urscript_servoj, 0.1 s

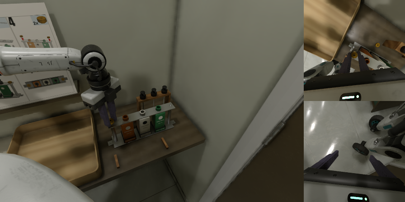R joints -48 5 28 59 -111 48 -16, -136 -317 484, 2 35 -94, 89 42 18, 128. L joints 116 78 -122 114 -88 82 127, 385 390 943, 0 0 -100, 100 5 0, 25. Torso joints 392. Base. Head 32 40. Camera 142 45 1370, 65 41 -64, 53 -85 0
servoj([-0.8362, 0.0923, 0.4802, 1.0252, -1.9422, 0.8292, -0.2857]) # right
rq_move(0) # right
servoj([2.0214, 1.3628, -2.1234, 1.9899, -1.5358, 1.4321, 2.2198]) # left
rq_move(205) # left
set_torso([0.392])
set_base([0.000, 0.000, 0.0000])
set_head([0.5596, 0.6994])

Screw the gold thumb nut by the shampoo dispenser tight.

servoj([-0.8359, 0.0923, 0.4803, 1.0243, -1.9416, 0.8291, -0.2866]) # right
servoj([2.0199, 1.3650, -2.1209, 1.9944, -1.5372, 1.4335, 2.1878]) # left
rq_move(255) # left
set_base([0.000, 0.000, 0.0001])
